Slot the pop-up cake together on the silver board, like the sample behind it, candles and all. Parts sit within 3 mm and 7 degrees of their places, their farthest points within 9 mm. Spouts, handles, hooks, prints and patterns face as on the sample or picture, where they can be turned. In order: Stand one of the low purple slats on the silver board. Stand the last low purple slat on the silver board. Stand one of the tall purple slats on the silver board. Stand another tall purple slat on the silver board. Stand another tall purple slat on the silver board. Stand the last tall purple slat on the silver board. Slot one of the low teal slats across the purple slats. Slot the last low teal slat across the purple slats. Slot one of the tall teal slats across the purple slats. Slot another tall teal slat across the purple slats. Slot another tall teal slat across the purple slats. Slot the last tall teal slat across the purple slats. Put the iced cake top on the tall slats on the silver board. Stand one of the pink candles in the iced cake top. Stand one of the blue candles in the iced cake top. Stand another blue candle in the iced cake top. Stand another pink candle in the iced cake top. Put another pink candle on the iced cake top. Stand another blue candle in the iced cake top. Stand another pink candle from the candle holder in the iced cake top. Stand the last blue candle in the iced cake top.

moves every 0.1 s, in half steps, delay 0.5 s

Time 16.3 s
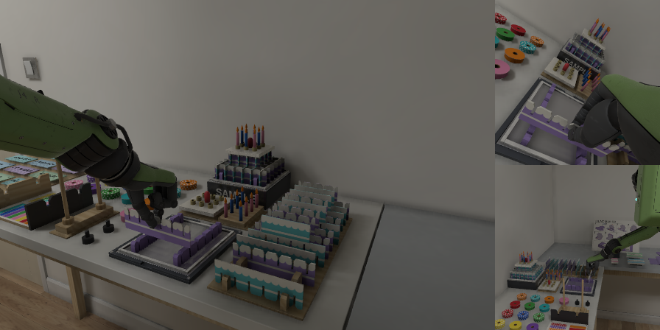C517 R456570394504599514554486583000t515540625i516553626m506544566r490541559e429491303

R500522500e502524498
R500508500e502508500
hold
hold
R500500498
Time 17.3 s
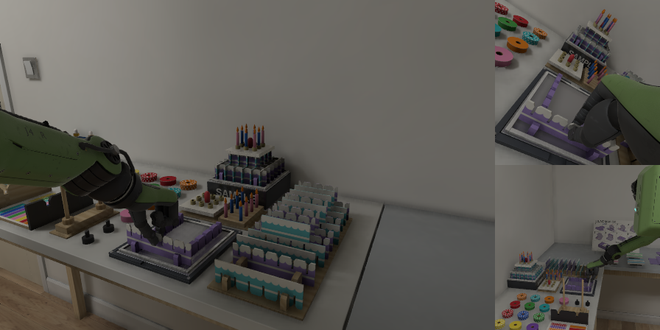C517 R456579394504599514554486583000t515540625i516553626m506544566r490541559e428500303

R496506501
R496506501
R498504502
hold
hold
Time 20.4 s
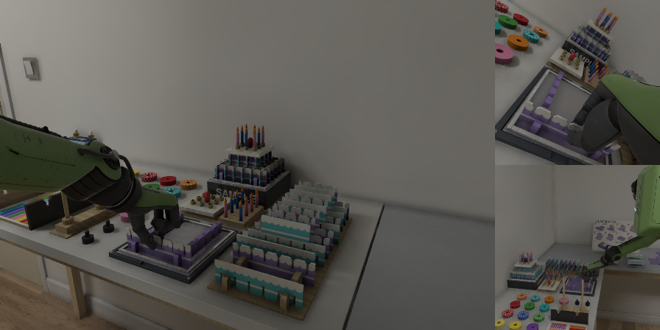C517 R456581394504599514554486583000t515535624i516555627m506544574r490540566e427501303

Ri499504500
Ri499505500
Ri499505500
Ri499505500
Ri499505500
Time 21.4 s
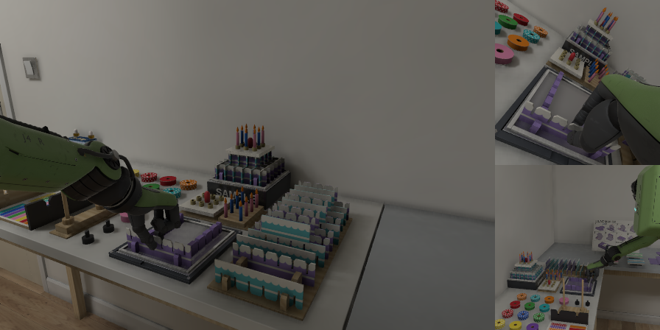C517 R456581394504599514554486583000t515535624i516555627m506544574r490540566e427501303

Ri499505500
Ri499505500
Ri499505500
Ri499505500
Ri499505500
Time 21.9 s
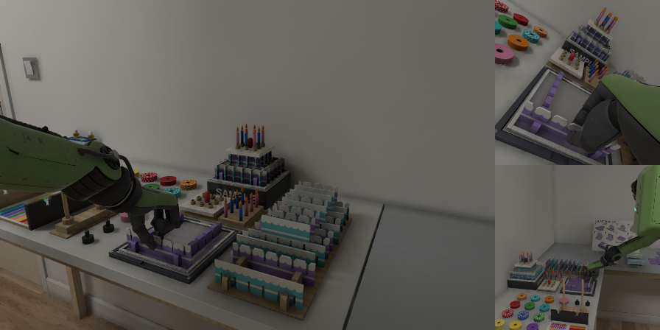C517 R456581394504599514554486583000t515535624i516555626m506544574r490540566e427501303

Ri499504500
Ri499504500
Ri499504500
Ri499505500
Ri499505500
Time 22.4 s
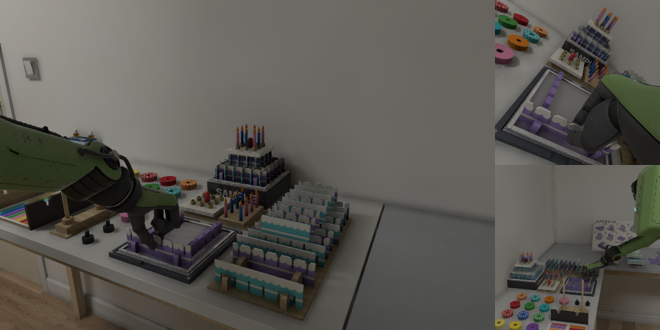C517 R456581394504599514554486583000t515535624i516556627m506544574r490540566e427501303

Ri499505500
Ri499505500
Ri499505500
Ri499504500
Ri499504500
Ri499504500
R500494500i499505500
R500470500500500502500i499505500
R506448497498500504500i499505500
R538456485498498504500i499505500
R573480469498496504500i499505500
R596494460499496506500i499505500
R604496461499494506500i499504500
R605488465499494506500i499504500
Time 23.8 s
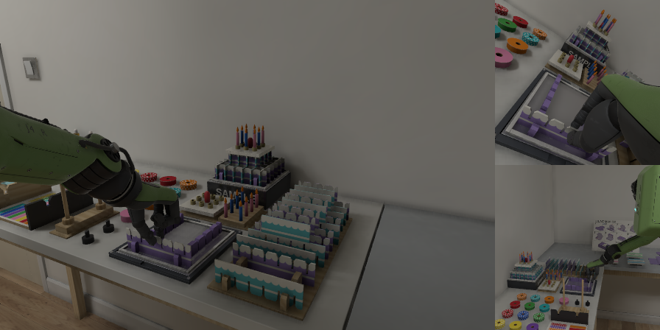C517 R456577394503599514554487583000t515535624i516555627m506544574r490540566e429499303

R605478469499494506500i499504500
R602466475497494508500i499505500
R599456482497494508500i499505500
R590452491495496507500i499505500
R579450496495496507500i499505500
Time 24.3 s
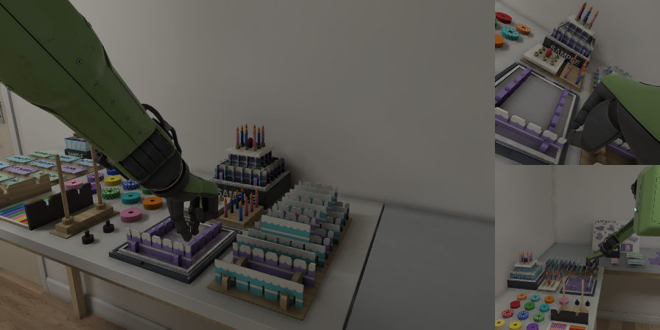C517 R477572385498599512552490585000t515535624i516555627m506544574r490540566e451479305

R563454500495496505500i499505500
R544462504498496504500i499504500
R524478503i499504500
Ri499504500
Ri499505500
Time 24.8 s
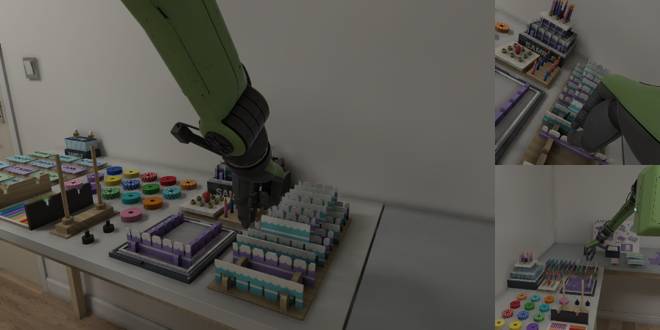C517 R502562381490599510548496588000t515535624i516555627m506544574r490540566e466461317

Ri499505500
Ri499505500
Ri499505500
Ri499505500
R500506500i499505500
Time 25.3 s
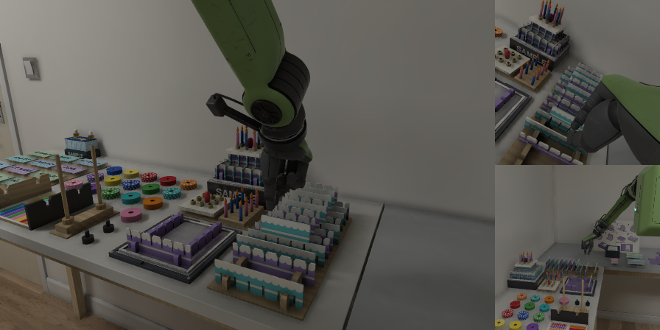C517 R510555381487599508546499589000t515535624i516555626m506544574r490540566e471454324

R500518500i499504500e502518502
R500536500i499504500e500534500
R500550500i499504500e500546498
R500558502i499505500e499552496
R502558502i499505500e499550496
R502552502500500502500i499505500e500546498
R502546502i499505500e501542504
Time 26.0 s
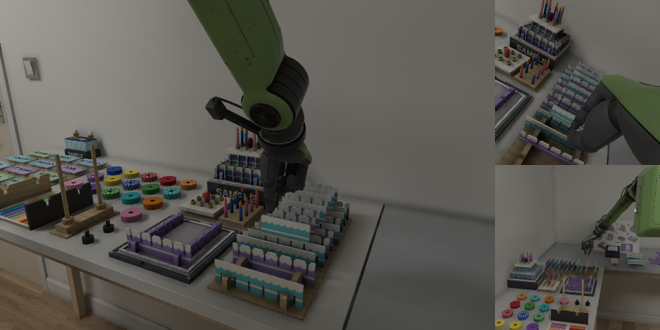C517 R510557381487599508546499589000t515535624i516556627m506544574r490540566e471455324

R504532502i499505500e505534509
R502516502i499504500
Ri499504500
Ri499504500
Ri499505500
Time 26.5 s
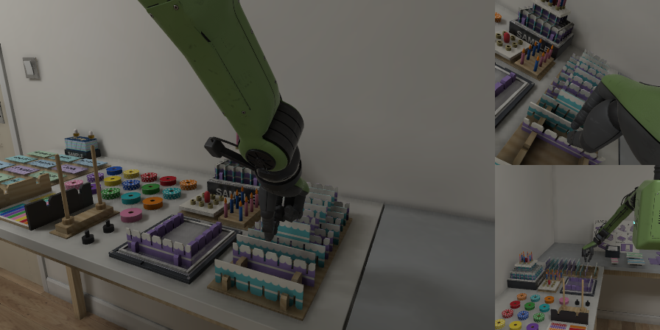C517 R509570381488599508547499588000t515535624i516555627m506544574r490540566e470468323

Ri499505500
Ri499505500
Ri499505500
Ri499505500
Ri499505500
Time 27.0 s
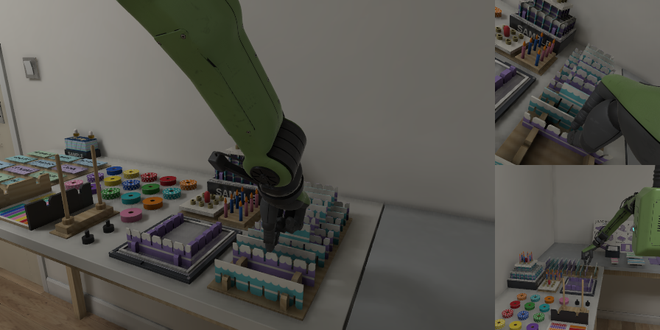C517 R510574381487599508546499589000t515535624i516555626m506544574r490540566e471473324

Ri499504500
Ri499504500
Ri499504500
Ri499505500
Ri499505500
R500500500i499505500
R500512502497506492500i499505500
R496526501494512481500i499505500
R494532499499514476500i499504500
R494530497505512476500i499504500
R496522499506508485500i499504500
R498510500503502492500i499505500
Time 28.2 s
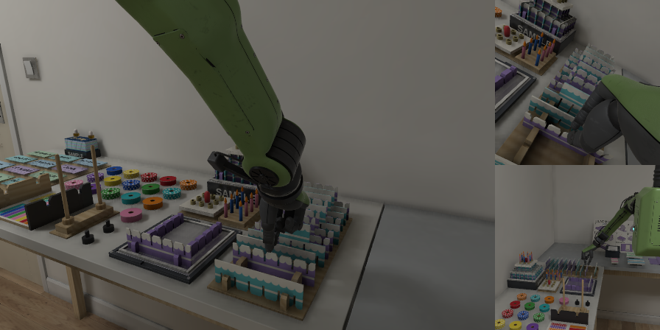C517 R510574381487599508546499589000t515535624i516555627m506544574r490540566e471473324

Ri499505500
Ri499505500
Ri499505500
Ri499505500
Ri499505500
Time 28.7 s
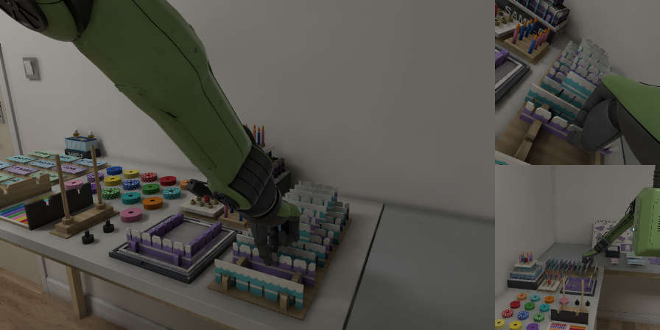C517 R509581381505600509554490583000t515535624i516555626m506544574r490540566e465483316

Rt500505500i501495499
hold
hold
Ri501495498
Rt501505498i501491497m500500497r500501498
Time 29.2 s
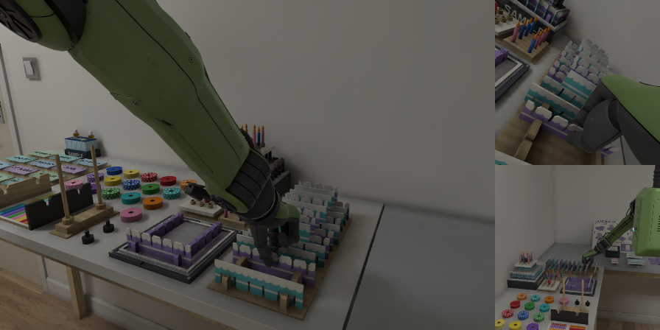C517 R510582381506599509554490584000t515535624i516556627m506544574r490540566e465483316

Rr500500497
Rt501506498i501493498m500500497
Rm500500497r500500497
R498498500m500500497r500500497
R498488500e500490500
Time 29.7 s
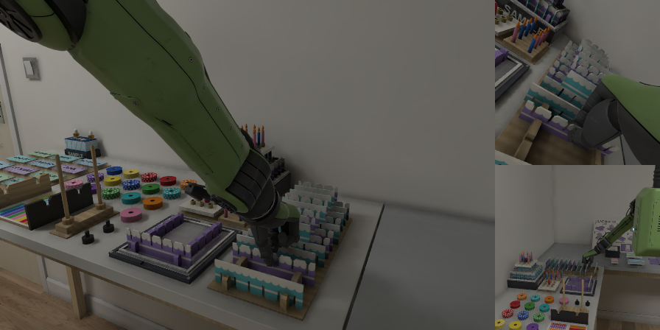C517 R510582381506599509554490584000t515538625i517552626m506544574r490540566e465483316

R500472500m500500497r500501498e500474500
R500458500e502458502
R498454500e502454500
R498460500e500460500
R498474500e498476498
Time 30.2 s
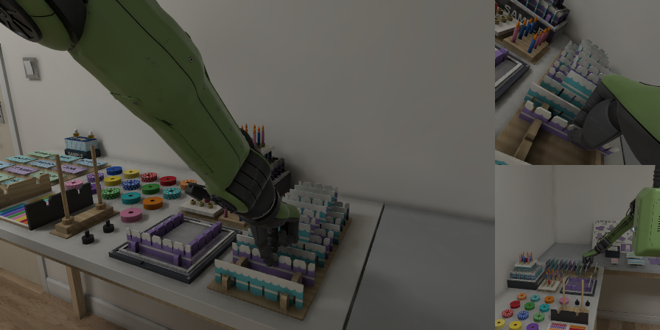C517 R510581381506599509554490584000t515538624i517551626m506544569r490540561e465483316

hold
hold
hold
R497484526
R491464551500502500500
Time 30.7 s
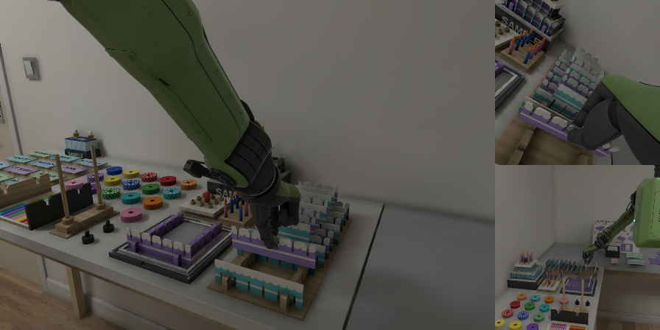C517 R510572381506599509554490584000t515538624i517551625m506544566r490541559e465474316

R482450576
R471444585500500502500
R461442588500500502500
R451442584
R439446579502500502500
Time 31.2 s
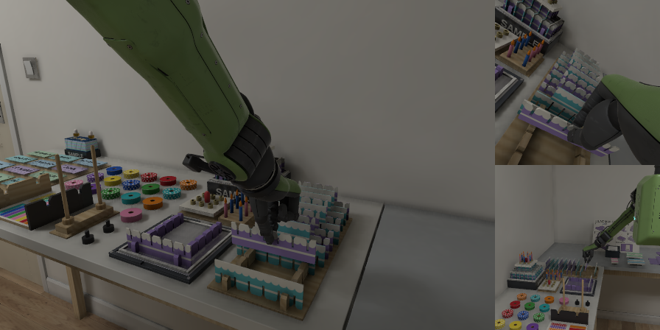C517 R509570382506599509554489584000t515538624i517551625m506544566r490541559e465472316

R430448574501500504500
R423454567
R418458558499500504500
R418464546499500504500
R425468535499500504500
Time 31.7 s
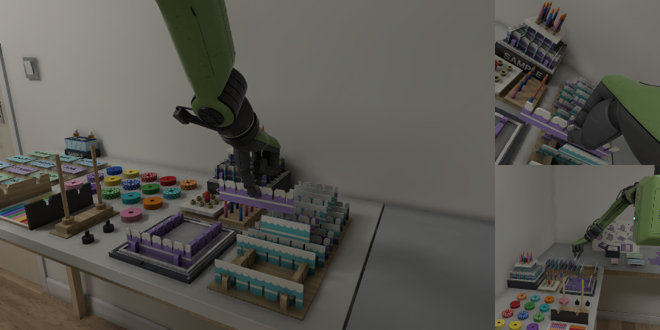C517 R501556403505599509555490583000t515538624i517551625m506544566r490541559e473457330

R439476522
R454482516
R475492507500500502500
R490498503
hold
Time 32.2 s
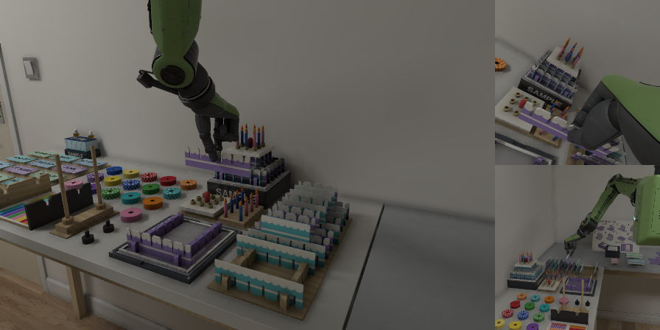C517 R481544420502600509555491583000t515538624i517551625m506544566r490541559e476442348

hold
hold
hold
R500502500
R500512500e500512498
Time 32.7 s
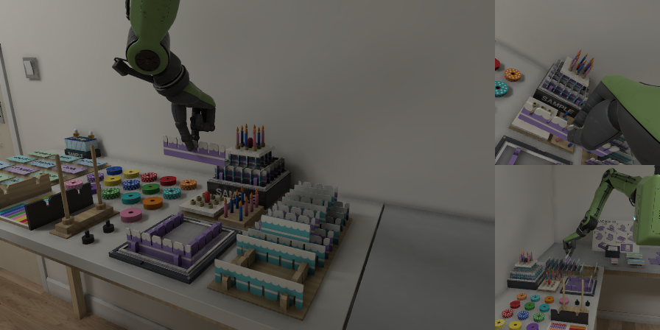C517 R471541423501600509556493583000t515538624i517551625m506544566r490541559e476436358

R500526500e500526498
R500538502e500538502
R500548502e499540510
R500558502e500542518
R500558502e498544514
R500554502e499544508
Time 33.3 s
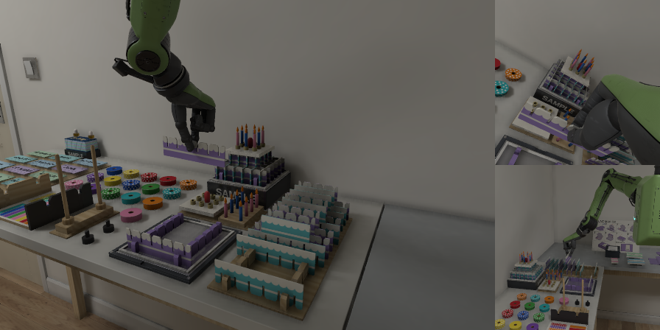C517 R471542423500600508555493583000t515538624i517551625m506544566r490541559e476437358

R498550500e500546500
R498550500e500546500
R498548502e500546498
R500548502e500546500
R498550502e500546502
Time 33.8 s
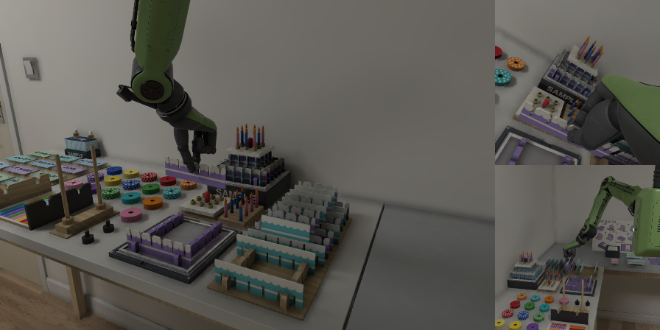C517 R471554423500600507556494583000t515538624i517551625m506544566r490541559e476448360

R498550502e500546502
R498550502e500546502
R500546502e501548494
R500536502e502550482
R500522500e502532486
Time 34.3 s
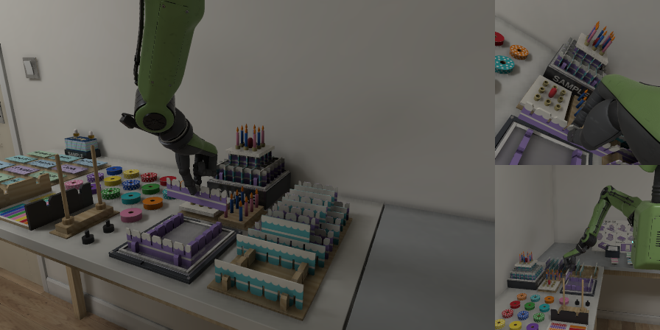C517 R471566423500600507556494583000t515538624i517551625m506544566r490541559e476460360

Re501512494
hold
hold
hold
R502502500
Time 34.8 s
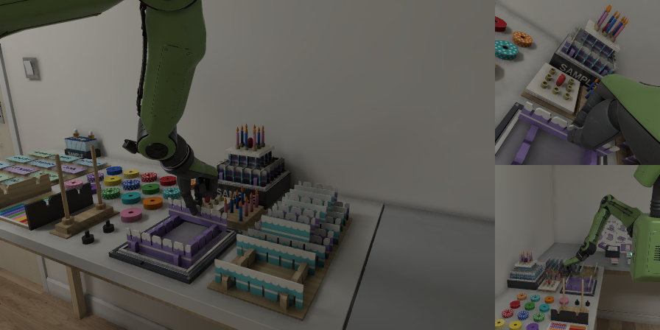C517 R471578423500600508556493583000t515538624i517551625m506544566r490541559e476473358

R504502499
R504504499
hold
R500504500498500500500
R498504502498500502500
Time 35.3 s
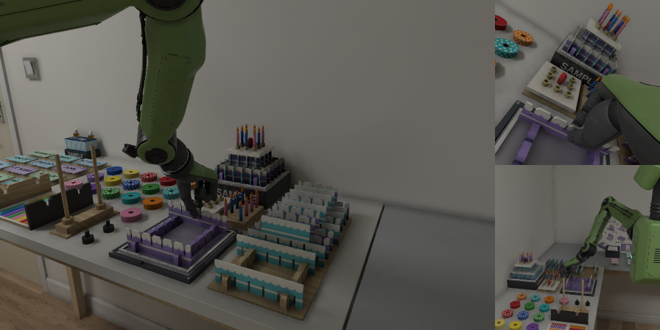C517 R471579423500600509555493583000t515538624i517551625m506544566r490541559e476474358

R498506504498500502500
R496506503496500501500
R498504502
hold
hold
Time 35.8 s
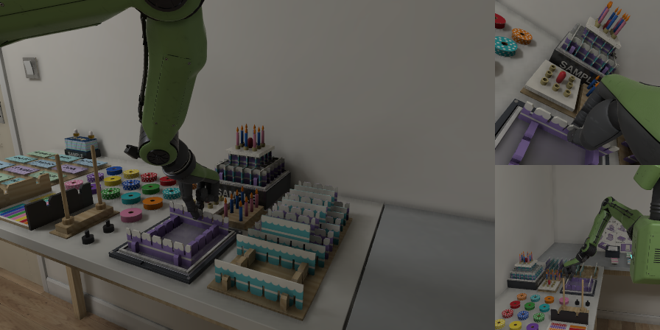C517 R472580423500600508556493583000t515538624i517551625m506544566r490541559e476474358

Rt501505498i501496499
Rt500502500i500499500
Rt500499500i500501500
Rt500498500i499502500
Rt500497500i499504501
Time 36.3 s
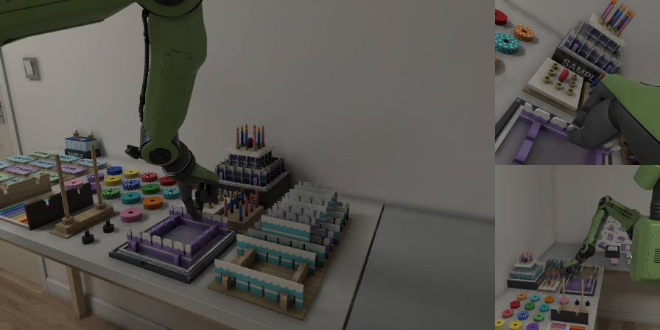C517 R471581423500600506556495583000t515538624i517551625m506544566r490541559e475473362

Rt500497500i499506501
hold
R498500500t500501500i499508501m500500503r500499502
Rt500503500i499508501m500500505r500499504
Ri499508501m500500506r500499505
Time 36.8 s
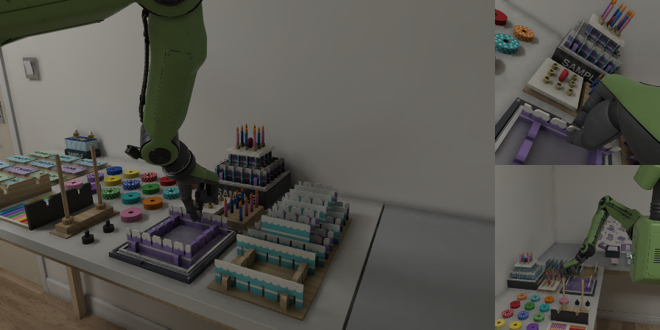C517 R471581423499600506556495583000t515535625i517550625m506544566r490541559e475473362

R500500500i499506500
Ri499505500m500500503r500500502
Ri499505500r500500502
Ri499505500
Ri499505500
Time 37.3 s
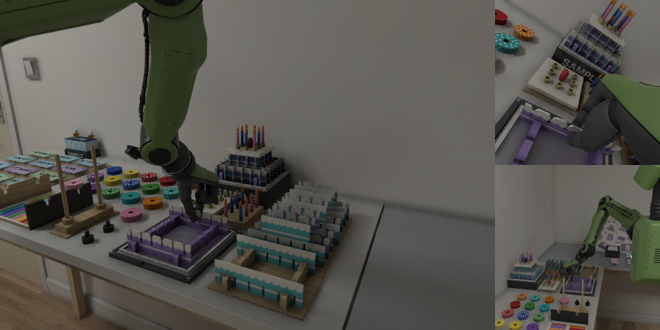C517 R471581423499600506556496583000t515534625i516554626m506543569r490540561e475473362

Ri499504500
Ri499504500
Ri499504500
Ri499505500
Ri499505500
Ri499505500
Ri499505500
Ri499505500
Ri499505500
Ri499505500
Ri499505500
